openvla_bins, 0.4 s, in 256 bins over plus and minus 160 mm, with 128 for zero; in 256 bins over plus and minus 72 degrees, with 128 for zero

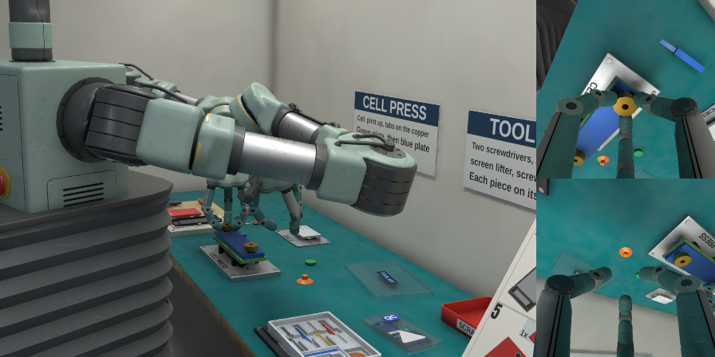R 35 81 1260, 23 84 49, -44 -36 82, 39, tips 0 -28 146, 24 13 146, -24 13 146. L -92 101 1492, -1 98 21, 1 -21 98, 24, tips 0 20 145, 18 -10 145, -17 -10 145. Base. Camera 1290, 1 -98 -22

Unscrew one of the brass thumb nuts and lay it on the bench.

128 128 128 128 128 128 72 128 128 128 128 128 128 128 128 128 128 128 128 129 68 115 16 128 132 130 133 125 131 123 126 131 128 128 128
